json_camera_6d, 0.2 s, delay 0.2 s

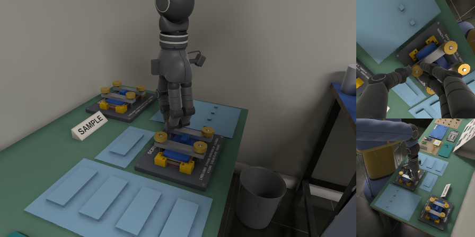R -18 1 577, -4 87 49, 47 45 -76, 16, tips 0 -19 176, 15 19 177, -15 19 177. Camera 1157, 4 -87 -50
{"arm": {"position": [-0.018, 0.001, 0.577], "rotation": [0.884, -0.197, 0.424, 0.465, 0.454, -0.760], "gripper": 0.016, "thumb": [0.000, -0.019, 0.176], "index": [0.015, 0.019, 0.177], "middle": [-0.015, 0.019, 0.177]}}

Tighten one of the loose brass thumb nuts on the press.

{"arm": {"position": [-0.015, 0.000, 0.577], "rotation": [0.947, 0.188, -0.261, -0.320, 0.454, -0.832], "gripper": 0.001, "thumb": [0.000, 0.009, 0.162], "index": [0.015, -0.001, 0.169], "middle": [-0.015, -0.003, 0.168]}}
